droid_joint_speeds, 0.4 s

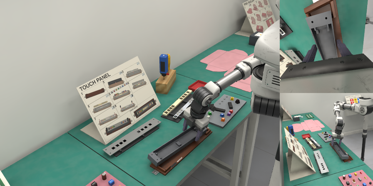R joints 74 92 -111 145 -119 72 171, 556 -11 41, 22 2 -98, -97 9 -22, 66. Torso joints 673. Base. Camera -48 893 919, 61 -60 -52, -73 -69 -6

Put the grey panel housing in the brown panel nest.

[0.00, 0.00, 0.00, 0.00, 0.00, 0.00, 0.00, 0.59, 0.000, 0.000, 0.000, 0.000]
